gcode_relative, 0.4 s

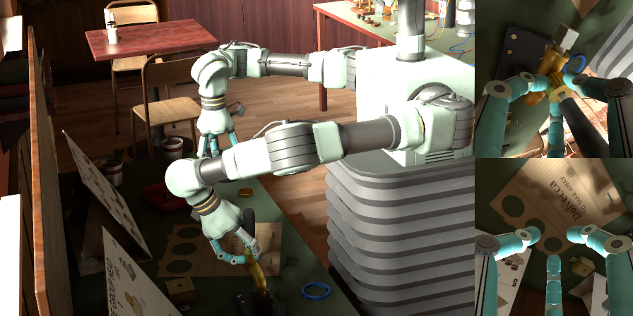R 457 -185 230, 0 0 -100, -2 100 0, 36, tips 0 -26 146, 22 13 147, -22 13 146. L 463 98 119, -49 2 -87, -47 -85 25, 25, tips 0 21 145, 12 -9 144, -24 -9 147. Base. Camera 787 1545 952, -20 -91 -37, -97 24 -7

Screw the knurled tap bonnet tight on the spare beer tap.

T1 G91 G1 X-1.0 Y-0.7 Z0.3 A0.1 B0.0 C0.0 S35.7
T2 G91 G1 X-1.4 Y-1.2 Z0.4 A0.1 B0.5 C-5.1 S8.0
T2 M100 (thumb) 0.0 3.7 1.8
T2 M100 (index) -0.5 -7.8 4.7
T2 M100 (middle) -1.1 -2.1 0.7
